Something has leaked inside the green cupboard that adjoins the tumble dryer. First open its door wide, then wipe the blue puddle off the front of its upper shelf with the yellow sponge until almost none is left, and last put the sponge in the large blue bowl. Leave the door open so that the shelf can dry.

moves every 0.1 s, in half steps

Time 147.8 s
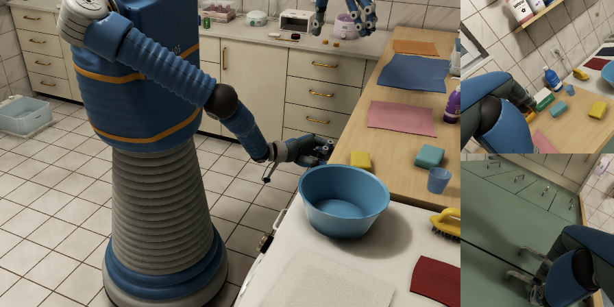C533 R603738605590514458543500591000t527564698i530589701m511570619r482565606e490641546 L593609619515598485429521567154t527517696i537333698m507332700r478331694e526531754

R460496509500490500500t502518493i504474492m500499495r500500495
R440496512500486500500t502519493i505472490m500499495r500500495
R414496516500482500500m500500495r500500495e501492460
R399498513501478498500m500500495r500500495
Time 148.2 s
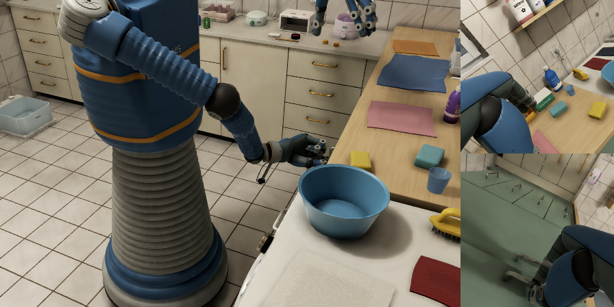C533 R596738608593514465535500594000t527564697i531587701m511569613r482565600e491638541 L593609619515598485429521567154t527517696i537333698m507332700r478331694e526531754

R386498507499474497500i503475490m500500495r500501496
R375498501498470499500m500500495r500501496
R369498493498470499500m500500495r500501496e498480440
R368498484498468499500t502520493i504476491m500500495r500501496e496482439
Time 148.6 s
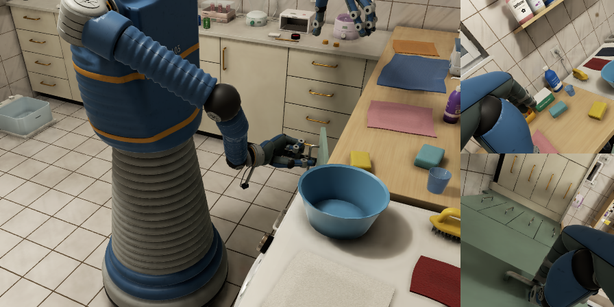C533 R575738610597515481519500598000t527564697i530586701m511569607r482566594e491635531 L593609619515598485429521567154t527517696i537333698m507332700r478331694e526531754

R367498474499468497500e493484439 L496496499
R367498467499468497500m500501497r500502498e494482442
R371498458499470497500e493480444
R374498450498470499500m500502498r499502498e491478446
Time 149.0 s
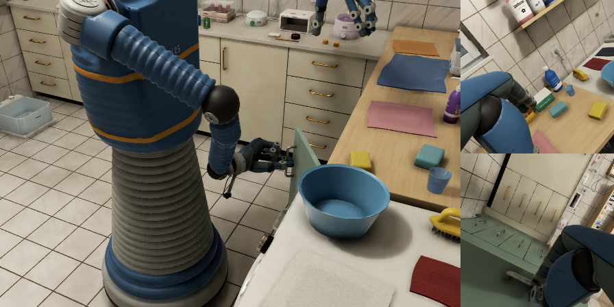C533 R553738607599514501499499600000t527564697i530586701m511570602r482568591e490631520 L593609619515598485429521567154t527517696i537333698m507332700r478331694e526531754

R378498441498468499500e491478446
R381498433499468497500
R385498423499468497500
R390498417499468497500
